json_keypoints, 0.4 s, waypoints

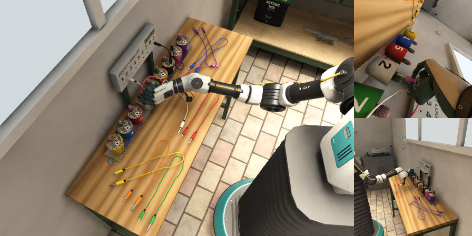R 668 -347 129, 92 -35 -17, 36 93 3, 2, tips 18 35 107, 20 57 109, 7 45 62, -10 44 56, -22 42 51. Base. Camera 468 318 1064, 4 -50 -86, -100 -7 -1
{"arm": {"points": [557.6, -304.6, 148.6, 664.3, -356.7, 128.3, 672.1, -336.6, 128.9], "thumb": [17.8, 34.9, 106.5], "index": [20.4, 57.4, 108.6], "middle": [6.7, 45.4, 62.4], "ring": [-10.0, 43.6, 55.7], "little": [-22.3, 42.4, 50.8]}, "base": [0.0, 0.0, 0.000]}

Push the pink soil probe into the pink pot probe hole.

{"arm": {"points": [554.2, -305.7, 132.2, 660.4, -358.1, 110.5, 667.7, -339.4, 110.3], "thumb": [18.9, 46.8, 100.6], "index": [20.9, 45.5, 101.6], "middle": [6.7, 45.4, 62.5], "ring": [-10.3, 43.9, 55.0], "little": [-21.9, 42.4, 50.9]}, "base": [0.1, 0.1, 0.000]}
